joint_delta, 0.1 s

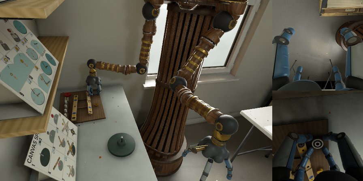R joints 34 -2 20 101 1 -100 -142, 338 -602 30, 0 0 -100, 4 100 0, 55, tips 0 -37 179, 37 0 179, 0 37 179, -37 0 179. L joints -38 35 80 98 -35 -102 41, 603 406 138, 0 0 -100, 0 -100 0, 195, tips 0 110 179, 110 0 179, 0 -110 179, -110 0 179. Torso joints 556. Base. Camera 1212 302 869, -74 -40 -55, -51 85 7

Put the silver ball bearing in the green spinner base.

R500500500499500500496497t500503500i497500500m500497500r503500500 B500500500
